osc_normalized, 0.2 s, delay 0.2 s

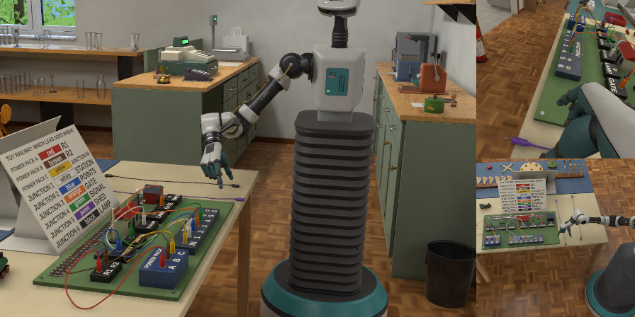R 529 -352 833, 5 42 -91, 99 -14 -1, 63, tips 15 -7 124, 15 99 126, 7 43 75, -10 40 66, -21 39 59. Base. Camera 2334 17 1416, -95 -17 -26, -18 98 2

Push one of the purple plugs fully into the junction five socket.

[-0.008, 0.032, -0.030, -0.014, 0.001, 0.017, -0.10, 0.000, 0.041, 0.002, 0.000, -0.029, 0.001, 0.000, 0.000, 0.000, 0.000, 0.000, 0.000, 0.000, 0.000, 0.000, 0.000, 0.000, 0.000]
